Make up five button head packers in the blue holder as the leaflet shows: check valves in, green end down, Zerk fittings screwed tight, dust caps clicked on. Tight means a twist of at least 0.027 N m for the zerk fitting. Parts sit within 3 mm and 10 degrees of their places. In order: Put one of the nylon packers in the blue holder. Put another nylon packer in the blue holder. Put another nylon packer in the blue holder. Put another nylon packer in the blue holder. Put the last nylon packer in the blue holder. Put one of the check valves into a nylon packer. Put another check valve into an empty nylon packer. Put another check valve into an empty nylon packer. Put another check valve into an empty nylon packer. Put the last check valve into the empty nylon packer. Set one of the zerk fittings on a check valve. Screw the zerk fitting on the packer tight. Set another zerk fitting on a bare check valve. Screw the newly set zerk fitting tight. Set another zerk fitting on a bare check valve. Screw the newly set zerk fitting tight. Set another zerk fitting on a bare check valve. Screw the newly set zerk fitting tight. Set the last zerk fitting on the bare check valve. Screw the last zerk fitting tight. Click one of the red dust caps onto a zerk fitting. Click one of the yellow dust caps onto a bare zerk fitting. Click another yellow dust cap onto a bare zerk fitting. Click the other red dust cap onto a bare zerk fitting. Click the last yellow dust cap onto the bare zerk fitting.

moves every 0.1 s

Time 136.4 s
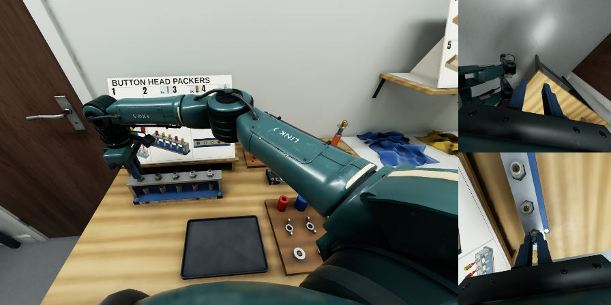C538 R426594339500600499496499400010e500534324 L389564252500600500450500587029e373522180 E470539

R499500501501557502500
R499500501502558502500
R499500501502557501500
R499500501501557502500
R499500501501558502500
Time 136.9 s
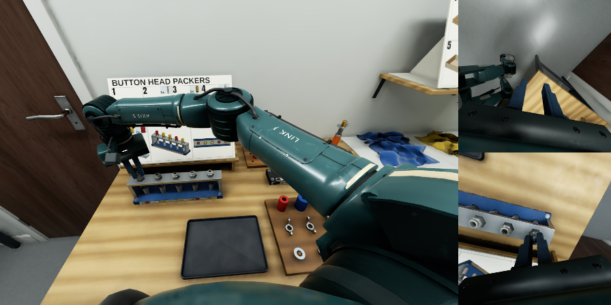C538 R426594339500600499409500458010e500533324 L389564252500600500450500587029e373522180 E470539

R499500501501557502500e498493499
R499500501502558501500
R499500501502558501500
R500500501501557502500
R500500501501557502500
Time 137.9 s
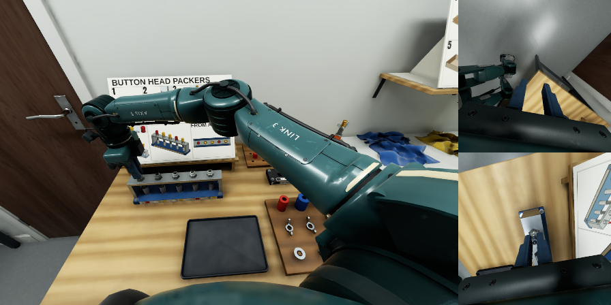C538 R426594339500600500492500600010e499530323 L389564252500600500450500587029e373522180 E470539

R500500501500502500506
hold
hold
hold
hold
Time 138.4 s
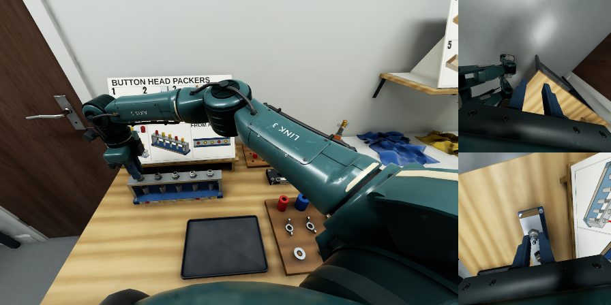C538 R426594339500600499493501600016e499530323 L389564252500600500450500587029e373522180 E470539

R500500500501496500500
R500500500500477500500
R500500500499456499500
R500500500499446498500
R499500500499446499500
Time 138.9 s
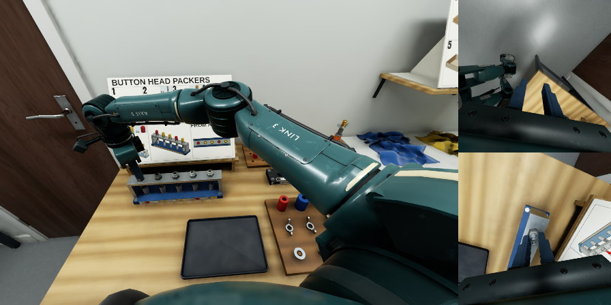C538 R426594340500600500433500574016e499530323 L389564252500600500450500587029e373522180 E470539

R500500499499446499500
R500500500500445499500
R500500500500444499500
R500501500499445498500
R500501500499445498500
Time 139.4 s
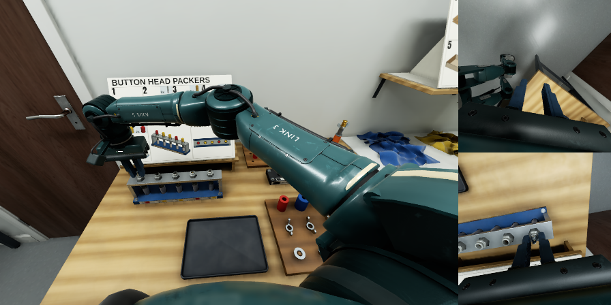C538 R426594340500600500402500479016e499532323 L389564252500600500450500587029e373522180 E470539

R500500499499445499500
R500499500500445499500
R500500500500445498500
R500500500499445498500
R500500500499445499500
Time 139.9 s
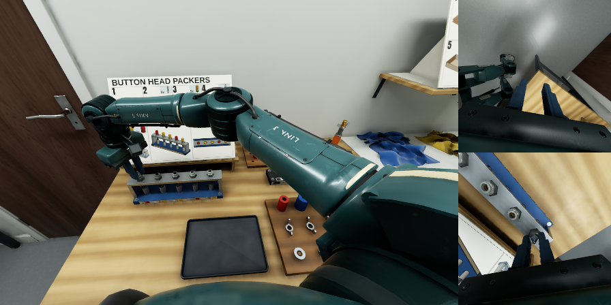C538 R426594339500600500469500405016e499533323 L389564252500600500450500587029e373522180 E470539

R500500500499444499500
R500500500499445498500
R499500500499445498500
R500500500499445499500
R500500500499444499500
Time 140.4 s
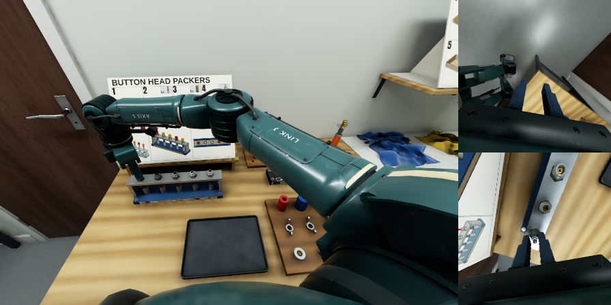C538 R426594340500600500567500426016e500534324 L389564252500600500450500587029e373522180 E470539

R500500500500449499490
R500500499500468499500
R500500500
R500500501500498500500
R500500500500500500500
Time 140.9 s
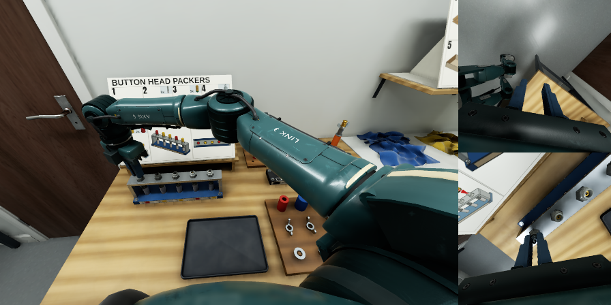C538 R426594339500600500590500457010e500534324 L389564252500600500450500587029e373522180 E470539

hold
hold
R500500500500523501500
R500500500501546501500
R500500501501554501500
R500500501501555502500
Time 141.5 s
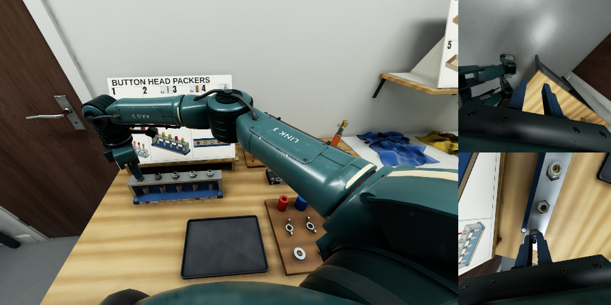C538 R426594339500600500545500411010e500534324 L389564252500600500450500587029e373522180 E470539

R500500501501555502500
R500500501501555502500
R499500500501555501500
R500500500501554501500
R500500501501555502500
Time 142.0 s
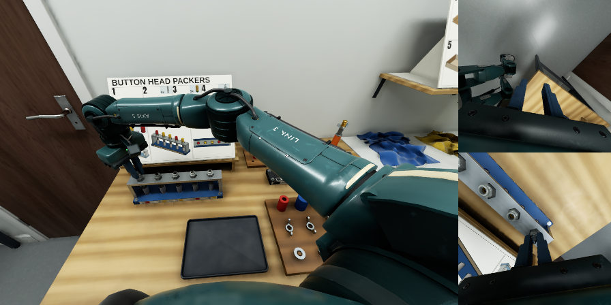C538 R426594339500600500454500411010e499534323 L389564252500600500450500587029e373522180 E470539

R500500501501554502500
R500500500501555501500e498496499
R500500500501556501500
R499500500501555501500
R499500501501555501500
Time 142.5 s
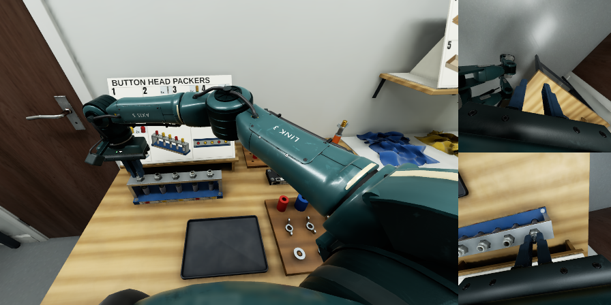C538 R426594339500600499400500504010e499533323 L389564252500600500450500587029e373522180 E470539

R499500501502555501500
R500500500502555502500
R499500500501555502500
R499500501501553502500
R499500501501545501500
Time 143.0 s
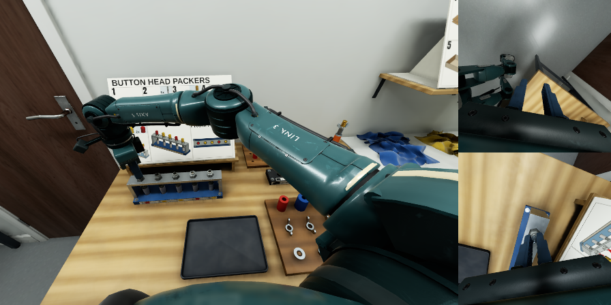C538 R426594339500600500450500587010e499532323 L389564252500600500450500587029e373522180 E470539

R499500501501535501500
R499500501501520501500
hold
hold
hold
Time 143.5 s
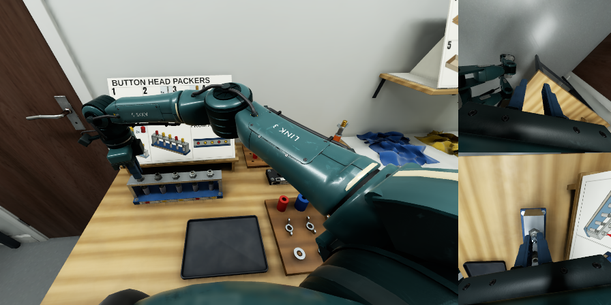C538 R426594339500600500473500596011e499531323 L389564252500600500450500587029e373522180 E470539

R499500501500500501514
R499500501500500501506
R500500500500500500500
hold
hold
hold
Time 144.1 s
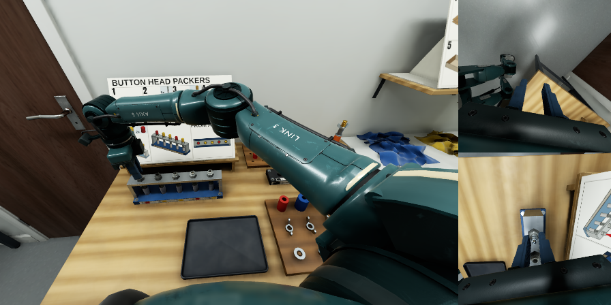C538 R426594339500600500473500596017e499531323 L389564252500600500450500587029e373522180 E470539

R500495500
R500484500
R512478501500501500504
R532480502500502500500e534479519
R550487503499502500500
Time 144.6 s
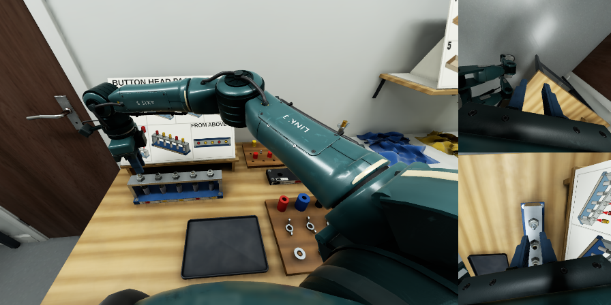C538 R433586340500600501475499597021e507525327 L389564252500600500450500587029e373522180 E470539

R560494504499503500500
R564498505499503500500
R565500506499503499500
R564501507499503499500
R564501509499503499503
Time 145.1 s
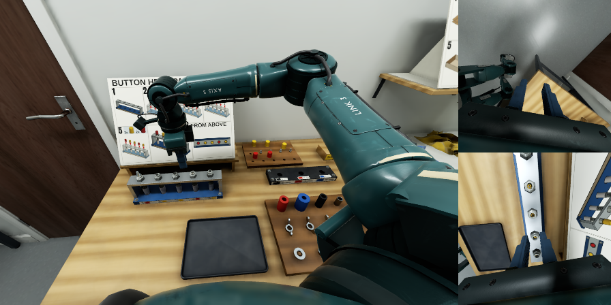C538 R466584343499600501480499598021e541520336 L389564252500600500450500587029e373522180 E470539

R564502511499503499500
R564504513499502500500
R563508515499502500494
R560514517499503499500
R556520520499503499500e543511485
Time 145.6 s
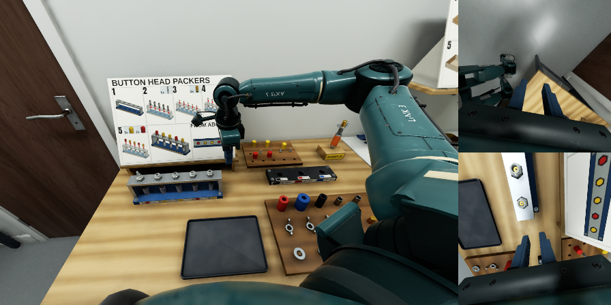C538 R500587351499600500485500599018e573525332 L389564252500600500450500587029e373522180 E470539

R555524524499503499500e538511484
R550522532
R542519542500502500500
R533516550500503500500
R525512557501503499500
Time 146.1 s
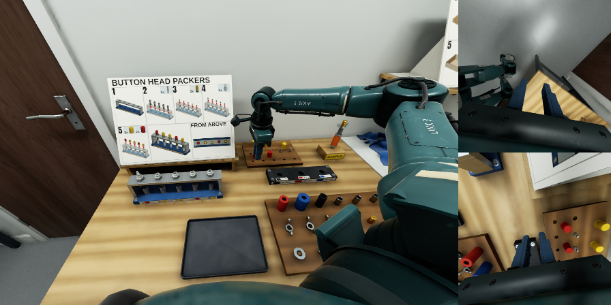C538 R525599371499600499490501599018e585531326 L389564252500600500450500587029e373522180 E470539

R519511557501503499500
R516512553
R512515540501502500500
R506518522501501500500
R501516508
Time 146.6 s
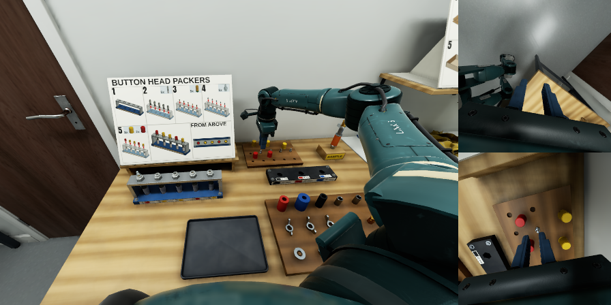C538 R534607394499600499494501600018e574535332 L389564252500600500450500587029e373522180 E470539

R499507502
R499501501
hold
hold
hold
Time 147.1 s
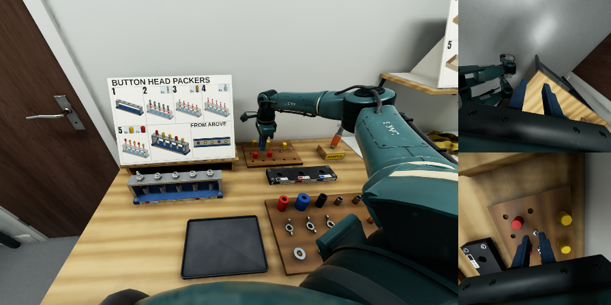C538 R534609394499600500494500600018e573536333 L389564252500600500450500587029e373522180 E470539

R500505501
R501510501
R501512500500500499500
R500511500
R499511500
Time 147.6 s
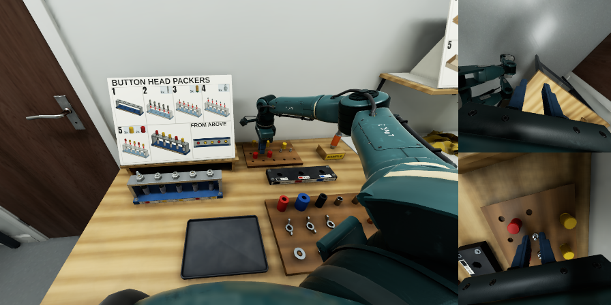C538 R534614395500600500494500600018e572538333 L389564252500600500450500587029e373522180 E470539

R500510500
hold
hold
R500500500500500500489
hold
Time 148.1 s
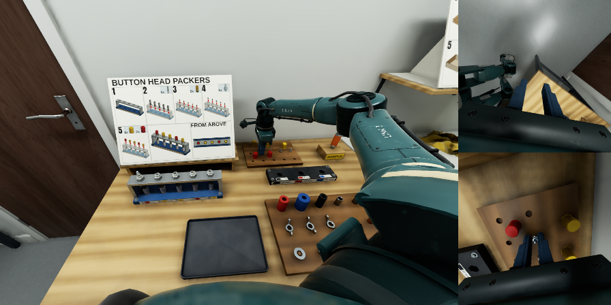C538 R534616395500600500494500600011e571539333 L389564252500600500450500587029e373522180 E470539

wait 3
R500500500500500500496
hold
hold
R500492500500495500500
R500483499500489500500e503490499 Le500499500
R498473496500480500500e507485497
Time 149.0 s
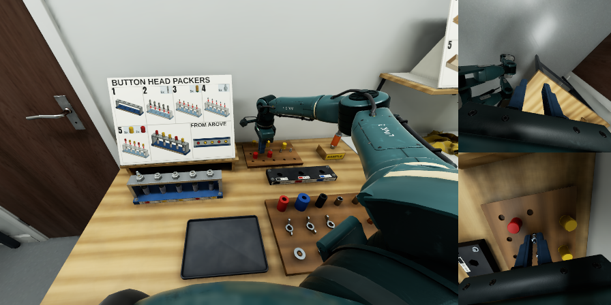C538 R534612395500600500486500599010e572537333 L389564252500600500450500587029e373522180 E470539

R496470490499470500500
R494478478499459500500
R490489467499450500500
R489495462498447500500
R488495460498445500500
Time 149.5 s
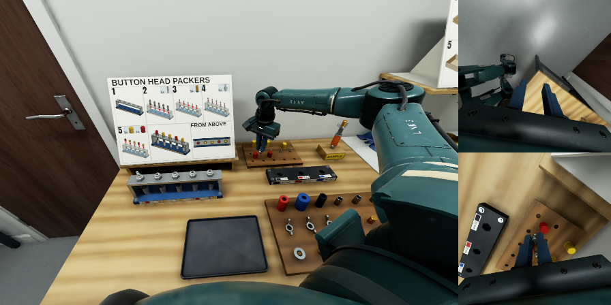C538 R530602381500600500418500558010e582533329 L389564252500600500450500587029e373522180 E470539

R488495460499446500500
R488495462499446500500e511495493
R485493464498446500500
R481492467498446500500
R475490472499446500500
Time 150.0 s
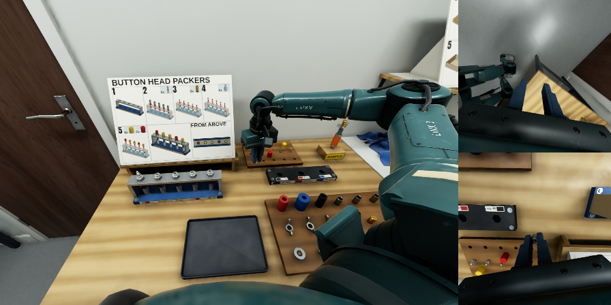C538 R522598361500600500409500459010e587531325 L389564252500600500450500587029e373522180 E470539

R470488477499446500500
R467487480499445500500
R466487483499446500500e477490511
R464487485499445500500
R463487487500446500500
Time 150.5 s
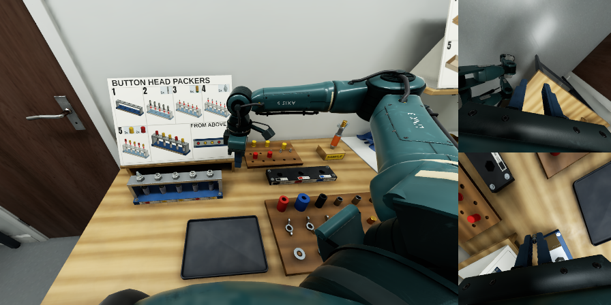C538 R506592351500600500479500402010e576528331 L389564252500600500450500587029e373522180 E470539

R463491488500446500500
R461493490500445500500e464494510
R460495491499445499500
R460496491499445499500
R460497492500445500500
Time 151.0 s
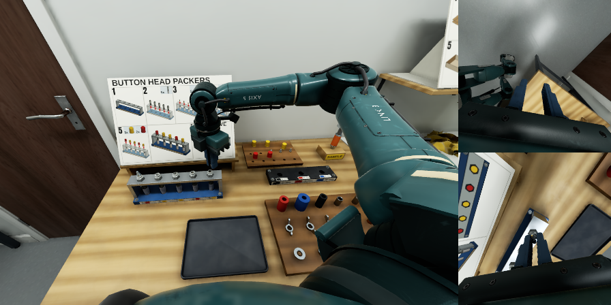C538 R485588345500600500573500432010e557526336 L389564252500600500450500587029e373522180 E470539

R459498494500445500500
R459499495500446500500e460500501
R459502495499445499500
R459502496500446499500
R459502496500448500500
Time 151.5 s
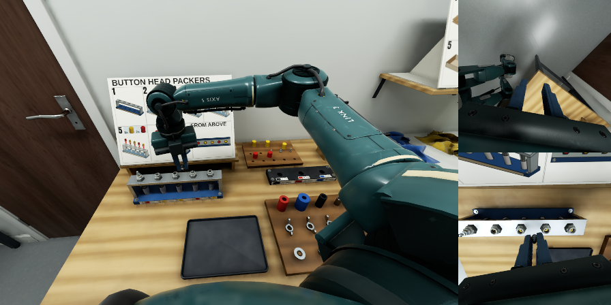C538 R460588341500600500592500539010e534527337 L389564252500600500450500587029e373522180 E470539

R459502497500456500500
R460502498500465500500
R467502498500476500500
R478502499501487500500
R489501500501494501500
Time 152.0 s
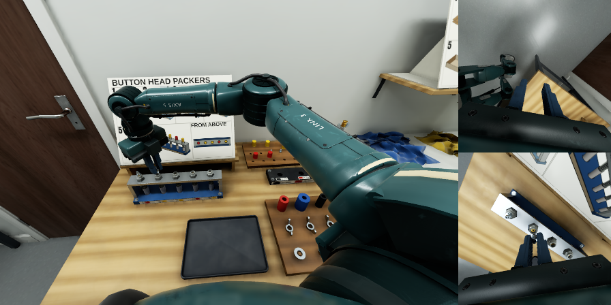C538 R441589340500600500556500583010e516530332 L389564252500600500450500587029e373522180 E470539

hold
hold
R501503501
R501507502
R501509502
